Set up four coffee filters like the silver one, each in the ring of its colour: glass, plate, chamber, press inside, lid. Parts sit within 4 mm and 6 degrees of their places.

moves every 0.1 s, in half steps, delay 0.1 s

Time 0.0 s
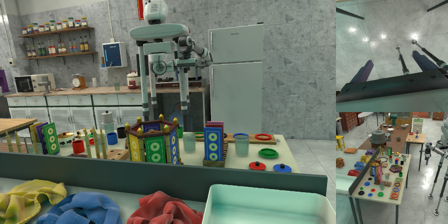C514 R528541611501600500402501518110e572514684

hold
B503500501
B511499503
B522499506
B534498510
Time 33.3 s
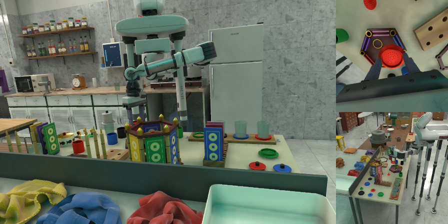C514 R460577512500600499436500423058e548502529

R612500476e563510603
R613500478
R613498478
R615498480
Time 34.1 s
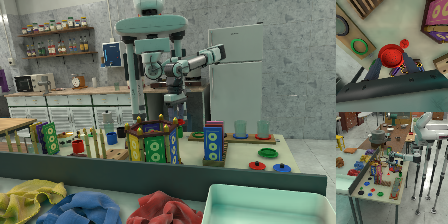C514 R509576502500600500436500423058e568504570

R614500490
R616500492
R616498492
R614498494
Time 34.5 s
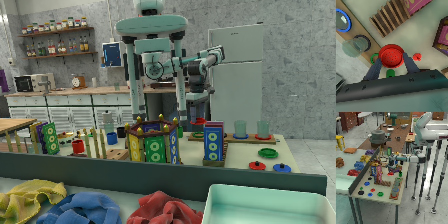C514 R536576500500600500436500423058e569506585

R614500496
R614500498
R614500500
R615500502
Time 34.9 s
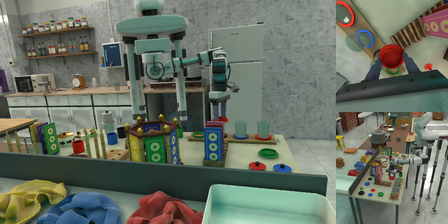C514 R561576499500600500436500423058e570508589

R615500502
R615500504
R613500504
R609502507
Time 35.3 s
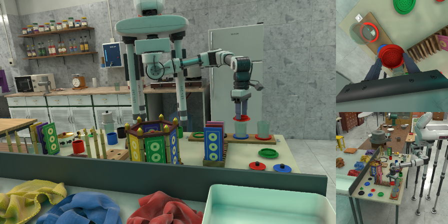C514 R582576500500600500436500423058e570509589

R599504508
R573510506
R544512502
R520510500
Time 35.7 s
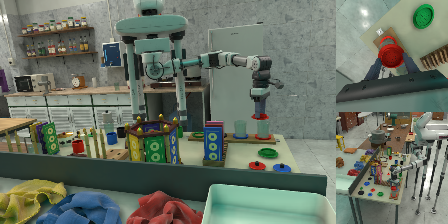C514 R604577501500600500436500423058e570512585

hold
R500500500
hold
R500500500
R500510500
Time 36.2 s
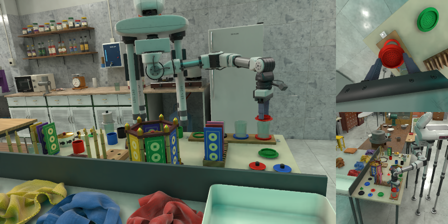C514 R605578501501600500436500423058e570513585

R500520500
R500522498
R500516498
R500508500
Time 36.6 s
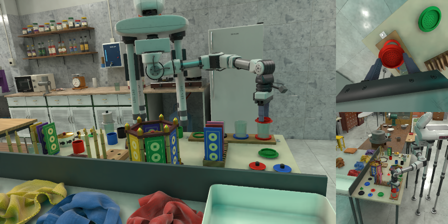C514 R605581501501600500436500423058e570514585

hold
hold
hold
R500500500500500500510
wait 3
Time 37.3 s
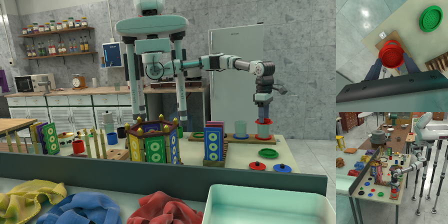C514 R605582501501600500436500423058e570515585

hold
hold
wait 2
R498484500
R490468501500500500503
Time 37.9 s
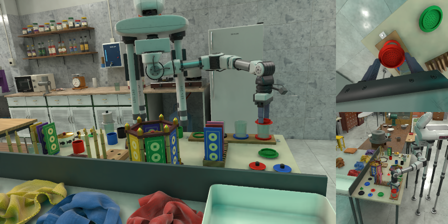C514 R605582501501600500436500423068e570514585

R468468501
R442480501
R416490501
R398496503
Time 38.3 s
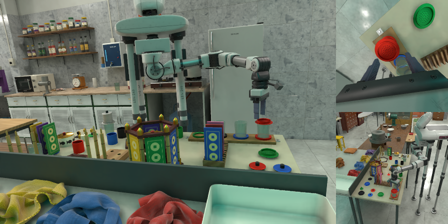C514 R597576501501600500436500423071e570510589

R390502503e498494522
R390504501e499500512
R390506501
R388506502
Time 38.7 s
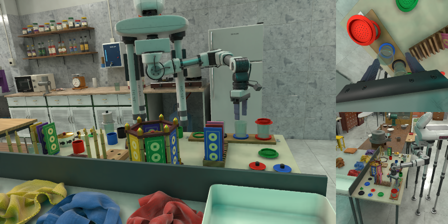C514 R576577502501600500436501423071e570509592

R388506504
R390506503
R390506501
R390506501
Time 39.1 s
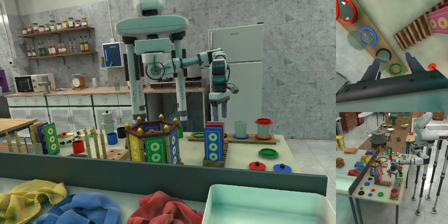C514 R550578503501600500436501423071e570508590

R390506501
R390506501
R390506503
R390506503
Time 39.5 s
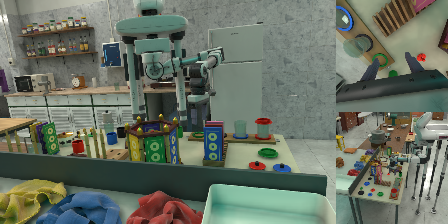C514 R529579503501600500436501423071e569507583

R390506501
R390506501
R390508501
R390508503e476512406
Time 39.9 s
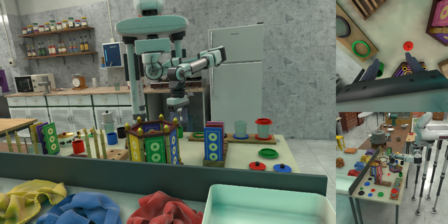C514 R506581504501600500436501423071e568506568

R390506503
R390506503
R390506501
R390506501
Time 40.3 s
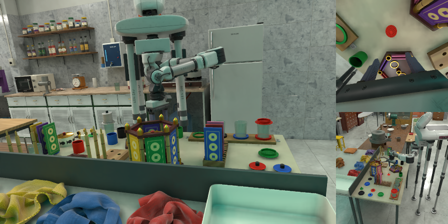C514 R482582505501600500436500423071e561508547

R390506503
R390506503
R390506503
R390506501
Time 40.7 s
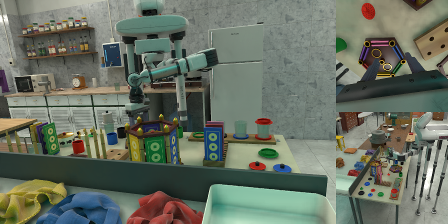C514 R459583506501600500436500423071e545509525

R390506501
R390506503
R390506503e397518441
R390508503
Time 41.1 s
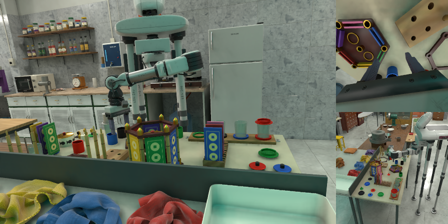C514 R435585506501600499436500423071e524511508

R390508503
R390506503
R390508503
R392508501
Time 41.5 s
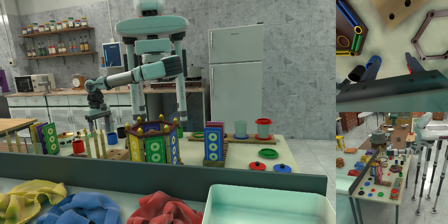C514 R411586507501600500436500423071e500514498

R396508501
R406510502
R432514502
R460516499
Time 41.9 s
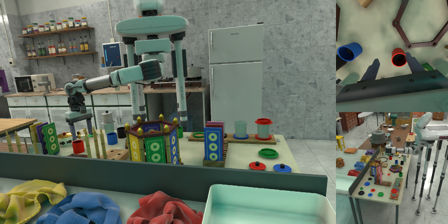C514 R387588508501600500436500423071e475517496

R482510500
R494504501
hold
hold
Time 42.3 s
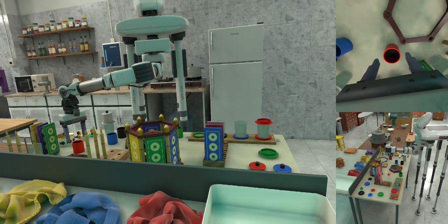C514 R384590508500600499436500423071e473518496

R502512500
R502524500
R502532500
R500532500498500500475
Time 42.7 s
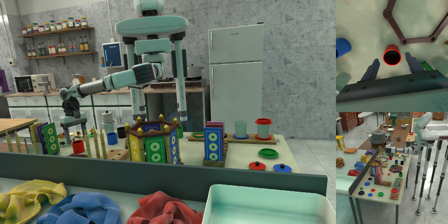C514 R384594508500600499436500423071e473519496

R500528500
R500520500
R500512500
R500504500
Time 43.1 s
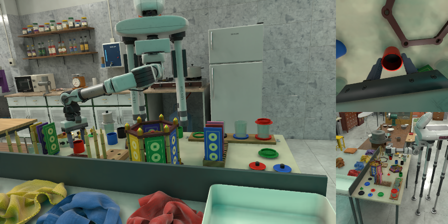C514 R384598508500600499436499423051e472522496

hold
R500504500500498500495
hold
hold
R504484500502500500500
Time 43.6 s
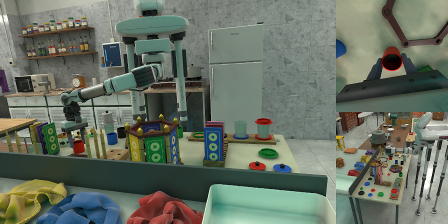C514 R384599508500600499436499423051e472522496

R510464499
R536448499
R566446500e570474498
R590454496
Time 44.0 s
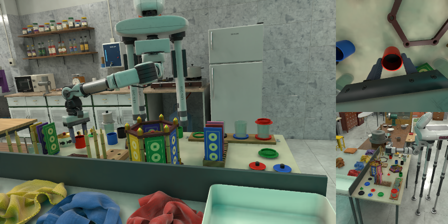C514 R389591508500600499436499423051e476519496

R600466495
R606476497
R608478497
R608480499
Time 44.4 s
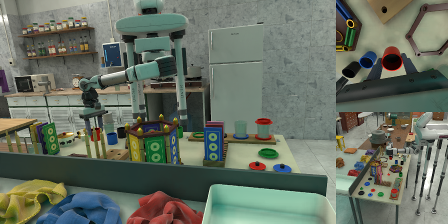C514 R414583507500600499436499423051e503513499

R608484499
R610486497
R610488497e612496561
R610490497e606496569
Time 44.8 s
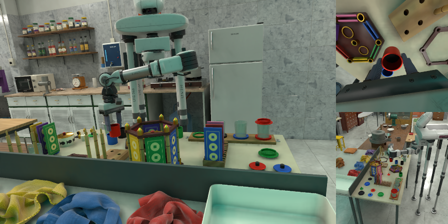C514 R434581506500600499436499423051e521510506

R610490497
R610488497
R610490499
R610492497
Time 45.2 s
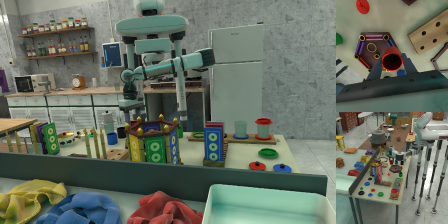C514 R458578506500600499436500423051e543509522

R610492497
R608492497
R608490497
R610490497e545504605
